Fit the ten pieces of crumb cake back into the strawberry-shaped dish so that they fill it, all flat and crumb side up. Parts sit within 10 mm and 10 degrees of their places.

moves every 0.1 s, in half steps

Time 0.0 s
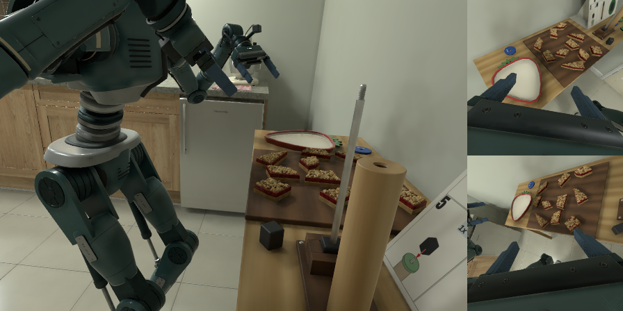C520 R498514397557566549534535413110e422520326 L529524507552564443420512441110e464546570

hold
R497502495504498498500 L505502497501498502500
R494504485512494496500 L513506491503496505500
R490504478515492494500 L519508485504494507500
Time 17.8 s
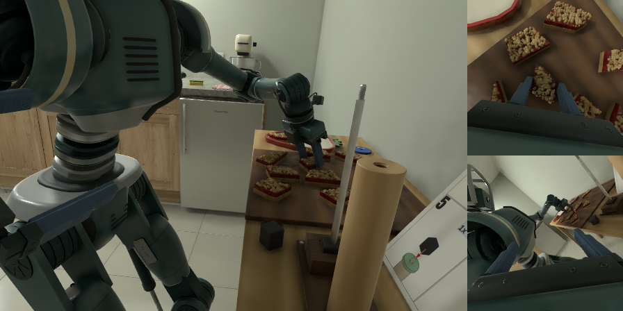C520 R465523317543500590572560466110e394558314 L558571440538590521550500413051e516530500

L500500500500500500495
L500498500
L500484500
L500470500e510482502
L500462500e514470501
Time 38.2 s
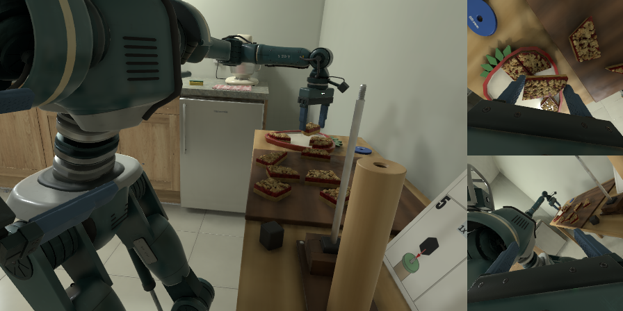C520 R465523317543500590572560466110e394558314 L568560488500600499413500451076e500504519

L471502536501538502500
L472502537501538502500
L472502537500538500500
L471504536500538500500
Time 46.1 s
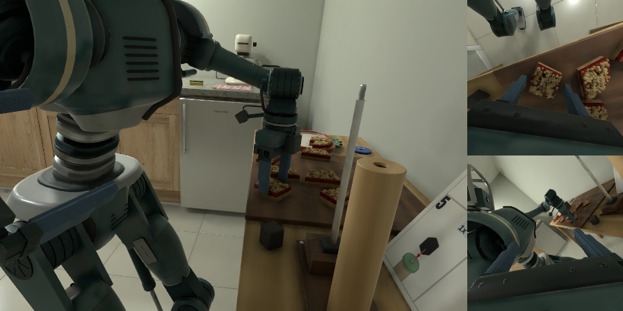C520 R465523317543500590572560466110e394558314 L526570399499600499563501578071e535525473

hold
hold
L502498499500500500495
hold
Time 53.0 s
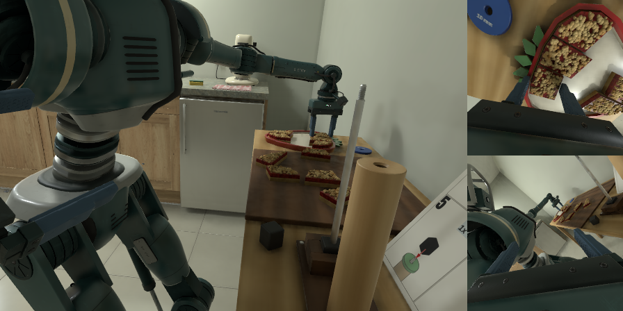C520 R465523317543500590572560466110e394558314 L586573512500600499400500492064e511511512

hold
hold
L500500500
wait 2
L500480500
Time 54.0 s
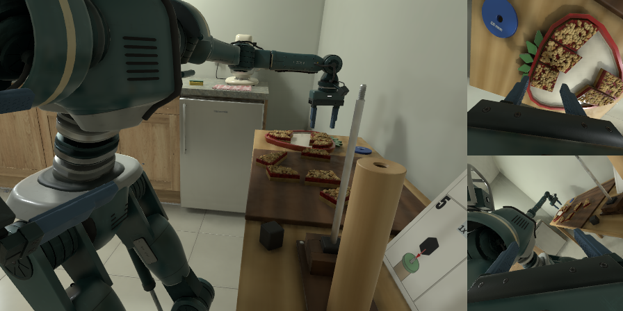C520 R465523317543500590572560466110e394558314 L585563511502600500400502493063e508507514

L478472471507510487500
L468486458511514483496
L461496448513516477500
L453500441513520477500
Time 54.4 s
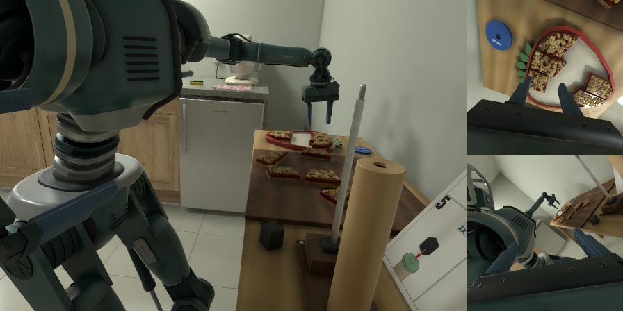C520 R465523317543500590572560466110e394558314 L578559502516598507401515503054e497502520

L448500437513522477500
L449502434512520480500
L449502434509520484500
L451500433508522489500
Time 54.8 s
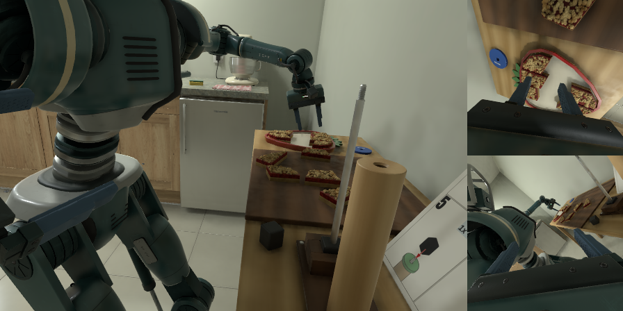C520 R465523317543500590572560466110e394558314 L567560489532594513407529520054e488495524

L449500434507522492500
L450500436504520498500
L450500436502520504500
L452502435500520509500
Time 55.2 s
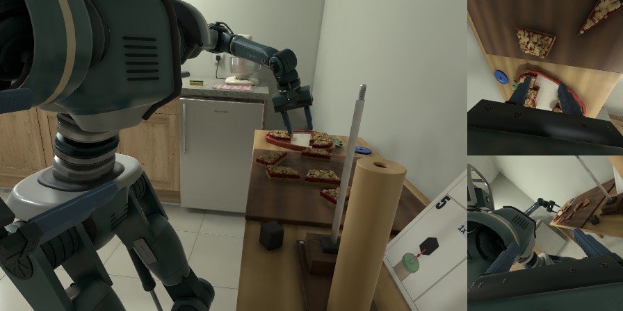C520 R465523317543500590572560466110e394558314 L556559475537592511412531536054e486494524

L449502434498522513500
L449500434496522518500
L449502434494520523500
L451504433494520528500
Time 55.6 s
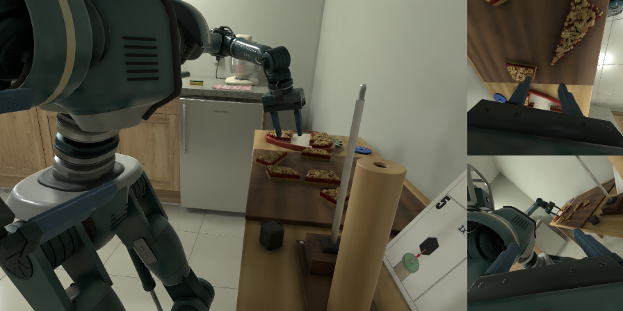C520 R465523317543500590572560466110e394558314 L545559460526597503415521549054e491498523

L451506438496520531500
L456508444497520529500e551530477
L463512452500516525500
L472514465500512518500
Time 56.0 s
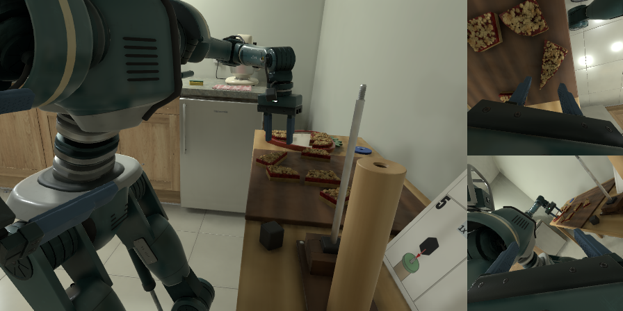C520 R465523317543500590572560466110e394558314 L536561450508600500420507559054e502505518

L482516478500508513500
L492510489
L498504496499500503500
hold
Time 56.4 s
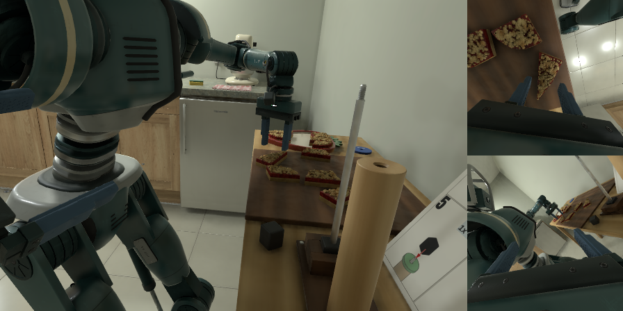C520 R465523317543500590572560466110e394558314 L532563445499600500423500563054e505507516

hold
L499516503
L500534504
L500540504
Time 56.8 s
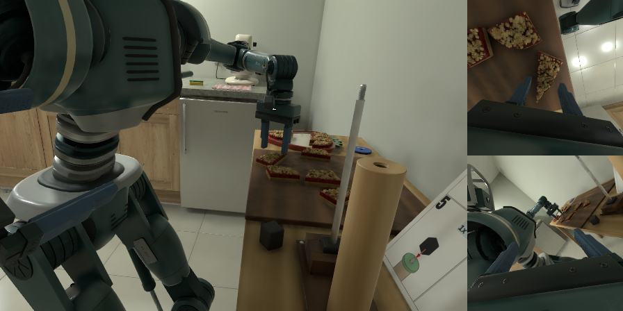C520 R465523317543500590572560466110e394558314 L532566446499600499422500563054e505508516

L501534502
L499520498
hold
hold
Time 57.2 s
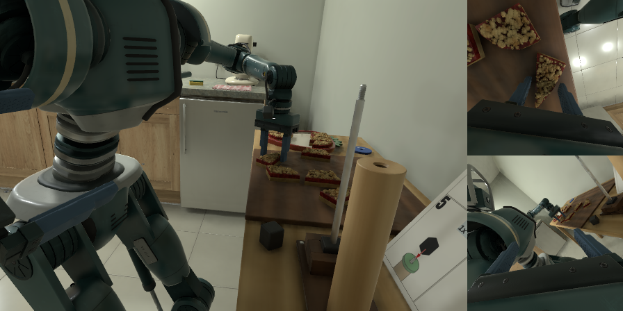C520 R465523317543500590572560466110e394558314 L532572446499600499422500563054e505509516

L500500500500500500495
hold
hold
L500500500500500500495
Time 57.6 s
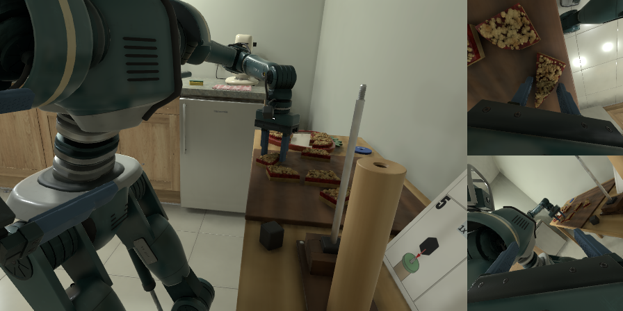C520 R465523317543500590572560466110e394558314 L532572446499600499422500563049e505509516

hold
L500500500500500500495
hold
L500500500500500500495
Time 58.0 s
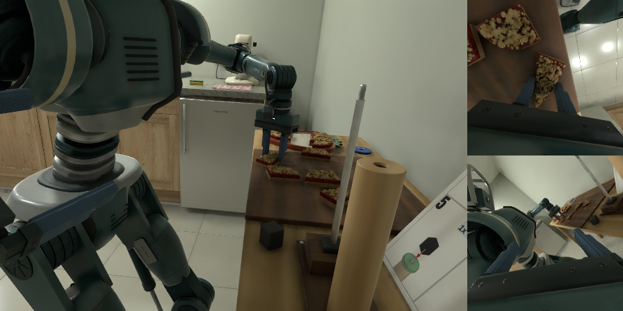C520 R465523317543500590572560466110e394558314 L532572446499600499422500563040e505509516

hold
L500500500500500500495
L500498500
L500484500
L500470500
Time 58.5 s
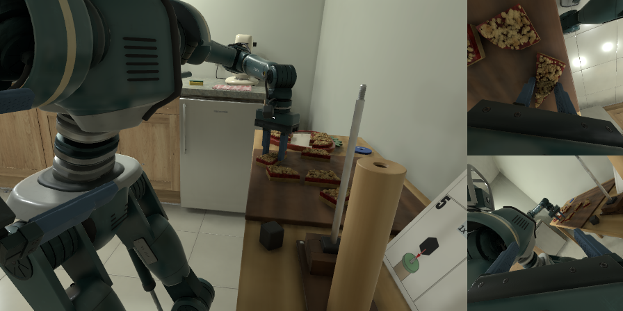C520 R465523317543500590572560466110e394558314 L532570446499600499422500563039e504509516

L500462500
L500460500
L500474500
hold
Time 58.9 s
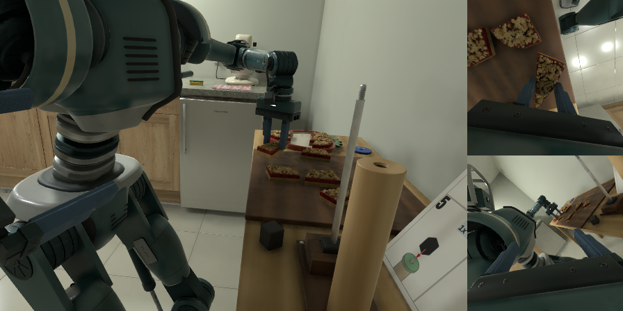C520 R465523317543500590572560466110e394558314 L532563446499600499422500563039e504507516

hold
hold
L502498504500496500500
L505496509500490500500
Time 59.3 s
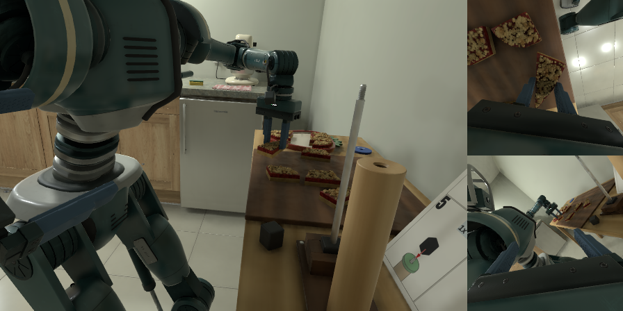C520 R465523317543500590572560466110e394558314 L533563446499600499421500561039e504507516

L508496514500482500500
L510494519500476500500
L515494524500470500500
L517492527499466498500
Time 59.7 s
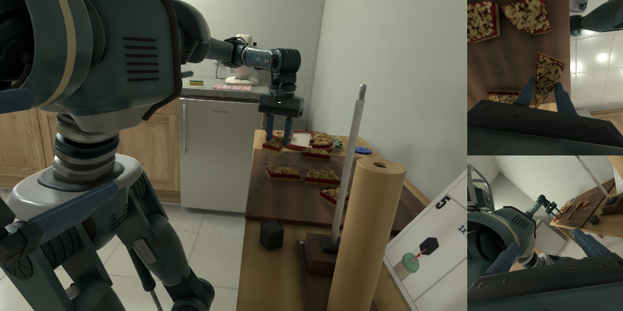C520 R465523317543500590572560466110e394558314 L535562451499600499411500545039e502505518

L518492529500464500500
L516494530500462500500
L516496530500464500500
L518496529500464500500
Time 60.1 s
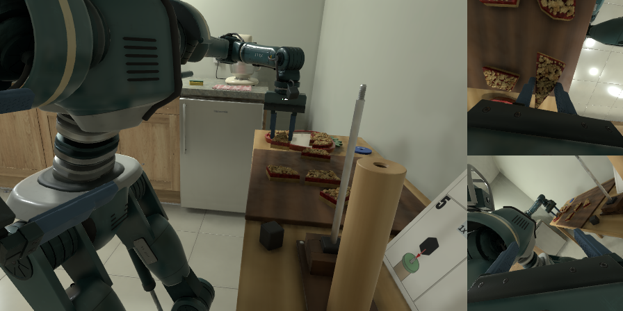C520 R465523317543500590572560466110e394558314 L539561456499600499402500522039e498502520

L517494527500464500500
L517496527502462499500
L516498530502462499500
L518498529500464500500
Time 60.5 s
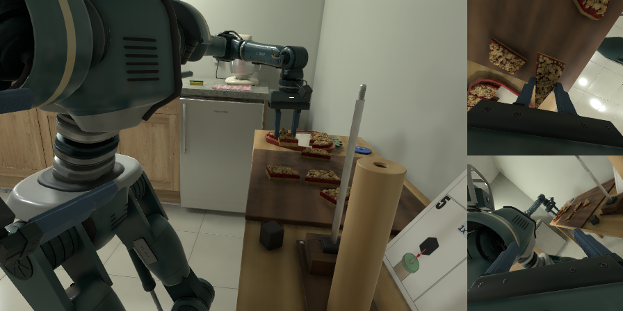C520 R465523317543500590572560466110e394558314 L542560462500600500400500494039e495501521

L518498529499464498500
L518498529500464500500
L516500530500464500500
L516500530500464500500
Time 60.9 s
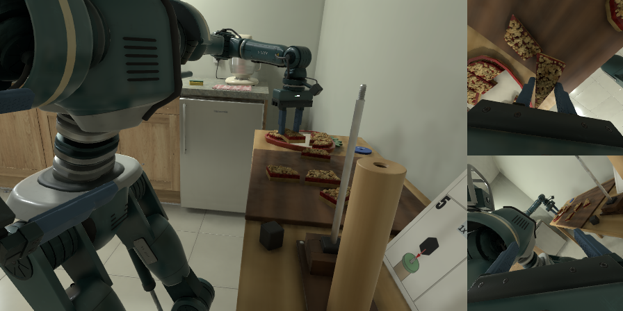C520 R465523317543500590572560466110e394558314 L547560470500600499407499464039e493499522

L516502530500462500500
L517502527500464500500
L518502529500464500500
L518502529500464500500
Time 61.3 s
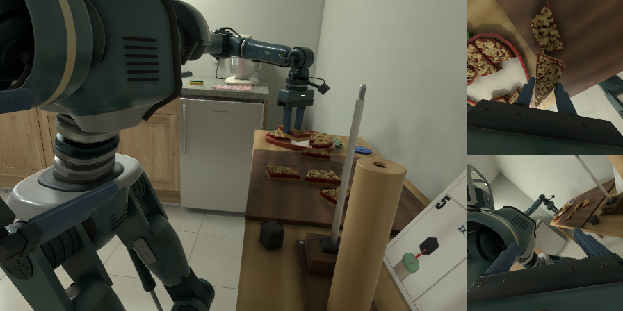C520 R465523317543500590572560466110e394558314 L550560476499600499420499440039e491498522

L515504528500464500500
L515506528502462499500
L516506530502462499500
L518506529500464500500
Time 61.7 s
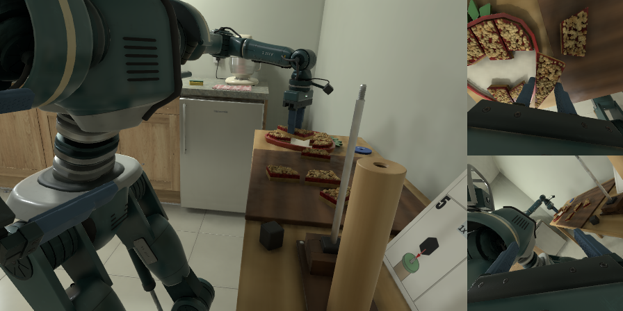C520 R465523317543500590572560466110e394558314 L554562482500600500440499420039e491498523

L518506529499464498500
L517508527499464498500
L514508526500468500500
L511506521500474500500
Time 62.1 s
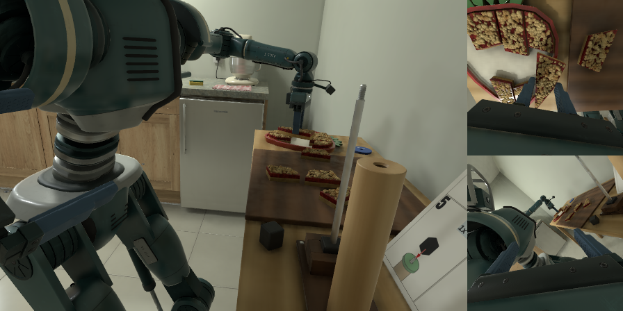C520 R465523317543500590572560466110e394558314 L557563488500600499462499407039e491498523

L508504516500480500500
L506502511500488500500
L502502504500494500500
L501500502
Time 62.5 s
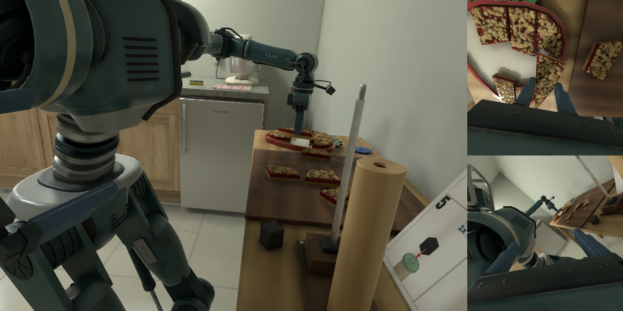C520 R465523317543500590572560466110e394558314 L558564490500600499470499405039e491498523

hold
hold
L500506500
L500514500
L500520500
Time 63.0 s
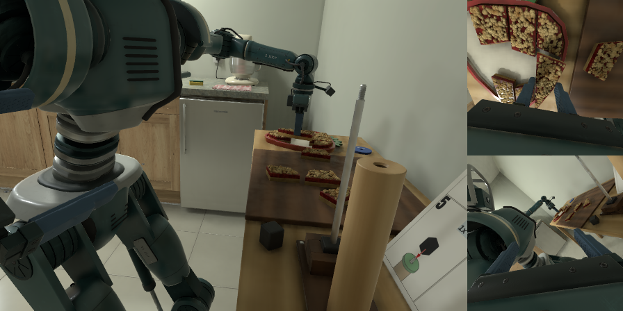C520 R465523317543500590572560466110e394558314 L558565490500600499470499405039e491498523

L500522500
L504522503
L506520503
L504520503
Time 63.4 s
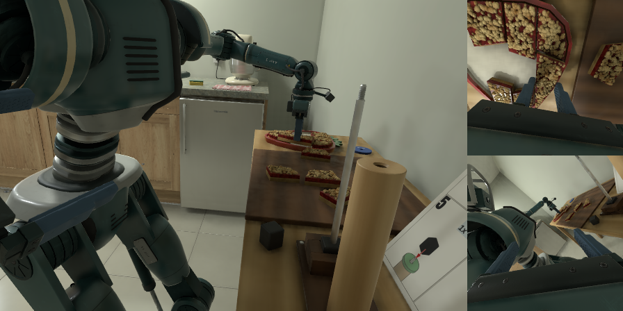C520 R465523317543500590572560466110e394558314 L559570490500600499470499405039e492500522

L501522502500500500514
L500514500500500500506
hold
hold
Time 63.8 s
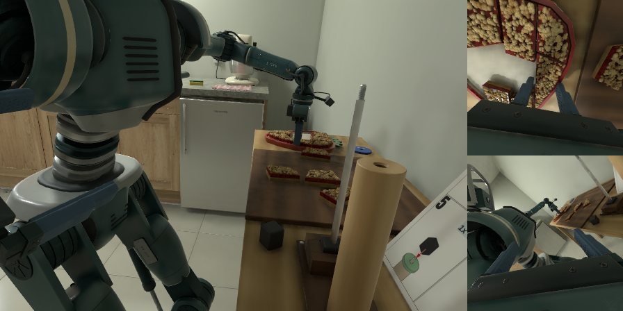C520 R465523317543500590572560466110e394558314 L559573490500600499470499405045e493500522

hold
hold
L500478500
L500456500
L499444494503500496500
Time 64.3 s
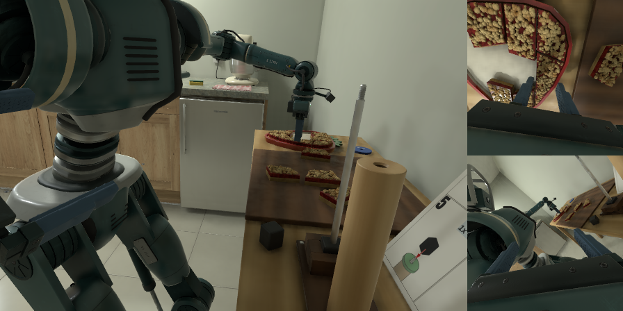C520 R465523317543500590572560466110e394558314 L559568490500600499470499405045e492499522

L500444482502498492520
L500456466505496484500
L500470453506496477500
L500486432505496470500
